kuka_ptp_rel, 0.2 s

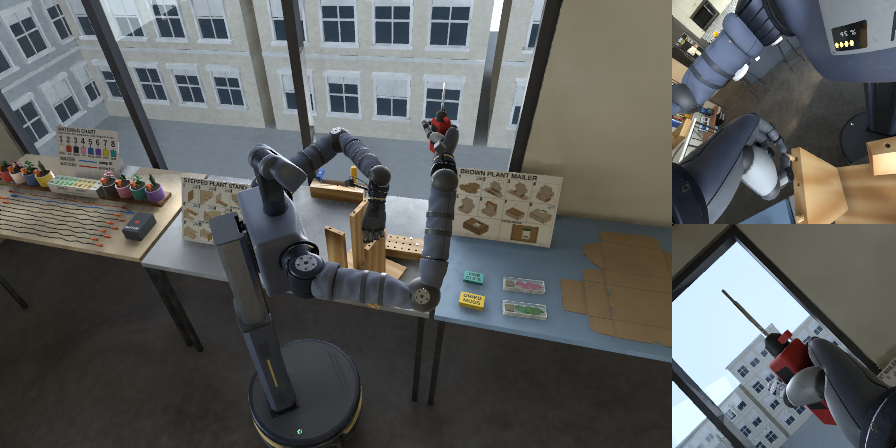R joints 87 38 -43 94 105 -32 69, 548 -48 1532, -15 99 7, 95 13 28, 0, tips 24 33 125, 21 47 113, 6 33 95, -8 32 95, -26 44 104. L joints 101 20 -86 108 -54 65 138, 334 -64 1148, 0 0 -100, 59 80 0, 0, tips 17 -36 106, 19 -54 109, 7 -44 68, -10 -42 60, -22 -41 55. Torso joints 757. Base. Camera -79 -1076 2225, 21 71 -67, 93 -35 -8

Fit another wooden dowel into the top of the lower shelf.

R: PTP_REL {A1 -0.02, A2 -0.07, A3 0.00, A4 -0.10, A5 0.03, A6 -0.02, A7 -0.09}
L: PTP_REL {A1 -0.66, A2 0.28, A3 0.01, A4 0.09, A5 -0.06, A6 -0.43, A7 -0.52}
L: GRIP(0.2)
